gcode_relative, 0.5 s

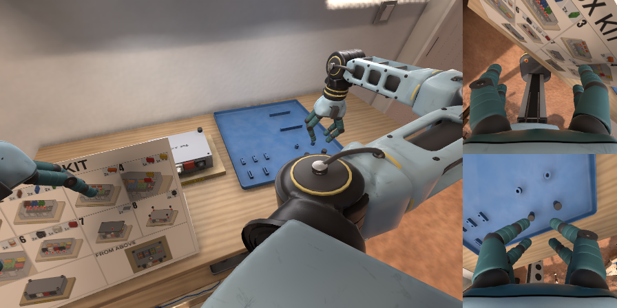R 109 -661 116, -3 5 -100, -92 -39 1, 29, tips 18 -23 131, 19 23 131, -19 23 131, -19 -22 131. L 408 -52 266, 0 0 -100, 0 -100 0, 112, tips 19 66 131, 19 -66 131, -19 -66 131, -19 66 131. Base. Head -59 45. Camera 93 -72 544, 36 -60 -71, -86 -51 0

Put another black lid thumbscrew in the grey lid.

T1 G91 G1 X-24.6 Y-12.6 Z-39.0 A0.9 B-0.4 C14.5 S28.5
